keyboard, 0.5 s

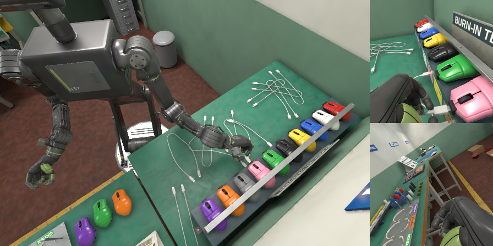R -631 748 122, 24 35 -91, -97 0 -26, 10, tips 17 29 106, 18 65 108, 7 43 74, -10 40 66, -21 40 59. L 219 759 244, 33 85 -41, -79 2 -61, 5, tips 17 -29 106, 18 -56 109, 6 -44 74, -10 -40 66, -21 -39 60. Base. Camera 855, -5 87 48, 100 5 0

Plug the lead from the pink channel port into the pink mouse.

L> a1 x5 thumb 2 -17 -8 index 3 13 -11 middle 0 0 -3 ring 0 0 -3 little 1 0 -3
